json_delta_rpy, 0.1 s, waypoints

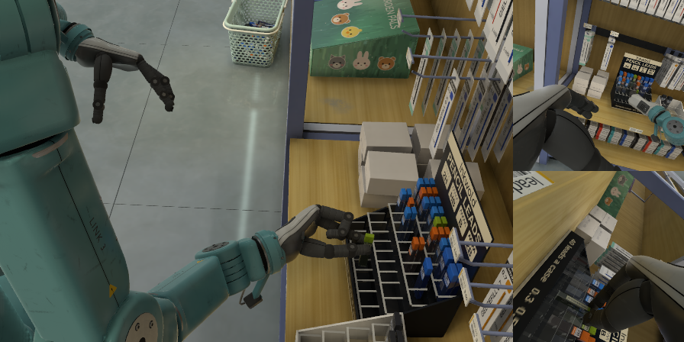R 529 -336 512, 60 -80 -11, 80 58 15, 0, tips 14 35 126, 16 52 126, 6 44 68. L 381 47 620, -30 -77 -57, -94 35 3, 96, tips 15 12 123, 21 -106 124, 4 -106 125. Camera 72 -603 1182, 47 52 -71, 75 -66 0

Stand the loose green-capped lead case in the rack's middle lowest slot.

{"right": {"position": {"x": 0.2, "y": -0.3, "z": -7.2}, "rotation": {"roll": -0.1, "pitch": -0.4, "yaw": 0.3}, "grip": 0.01, "thumb": {"thumb_x": 1.1, "thumb_y": 8.7, "thumb_z": -2.9}, "index": {"index_x": 0.3, "index_y": -4.3, "index_z": -1.1}, "middle": {"middle_x": 0.0, "middle_y": 0.0, "middle_z": -0.1}}, "left": {"position": {"x": -0.5, "y": 0.5, "z": -0.1}, "rotation": {"roll": 0.2, "pitch": -0.1, "yaw": 0.0}}}
